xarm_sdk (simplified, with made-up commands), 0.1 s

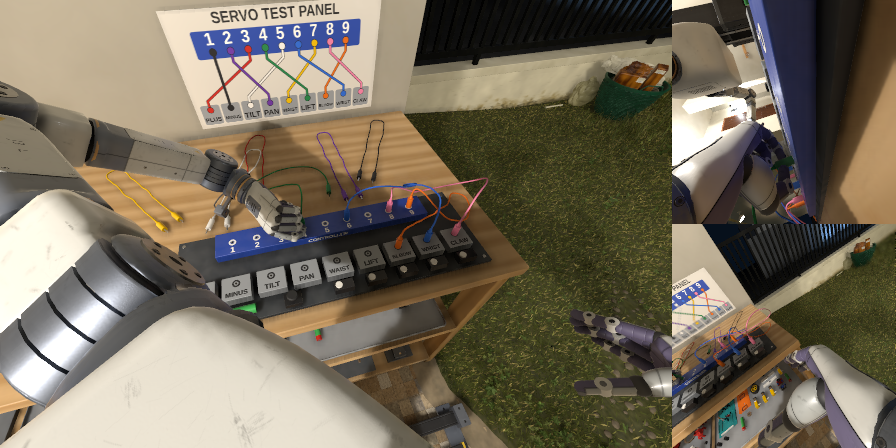R 425 -144 106, -21 82 -53, 98 15 -15, 96, tips 15 -12 123, 21 106 124, 4 106 125, -13 107 122, -28 104 102. L 377 359 44, 71 -55 -43, 61 79 -2, 0, tips 16 -36 105, 18 -57 108, 6 -45 63, -10 -43 56, -22 -42 51. Base. Head 40 50. Camera 108 48 526, 49 41 -77, 64 -77 0
right.set_servo_cartesian([424.7, -144.0, 106.3, -164.4, -56.6, 85.7])
right.set_gripper_position(850)
right.move_thumb(15.0, -12.1, 123.1)
right.move_index(21.1, 105.7, 124.2)
right.move_middle(4.0, 106.3, 125.3)
right.move_ring(-12.5, 106.7, 121.6)
right.move_little(-28.1, 104.4, 102.2)
left.set_servo_cartesian([377.1, 358.9, 44.0, -177.4, 64.4, 145.0])
left.set_gripper_position(2)
left.move_thumb(16.3, -35.9, 105.2)
left.move_index(18.4, -57.3, 107.8)
left.move_middle(6.5, -45.1, 62.9)
left.move_ring(-10.1, -43.1, 55.7)
left.move_little(-21.8, -41.6, 50.9)
base.move(0.0, 0.0, 0.0)
head.move(39.9, 50.1)

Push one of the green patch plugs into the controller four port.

right.set_servo_cartesian([425.7, -143.0, 106.2, -164.3, -56.5, 85.6])
right.move_thumb(14.9, -12.0, 123.1)
left.set_servo_cartesian([376.5, 359.7, 43.0, -177.5, 64.3, 144.9])
left.set_gripper_position(0)
left.move_thumb(20.7, -52.5, 95.9)
left.move_index(22.5, -39.9, 97.1)
left.move_middle(6.5, -45.0, 63.0)
left.move_ring(-10.0, -42.7, 55.7)
left.move_little(-21.2, -40.9, 51.2)
base.move(0.1, -0.1, 0.0)
head.move(39.8, 50.0)
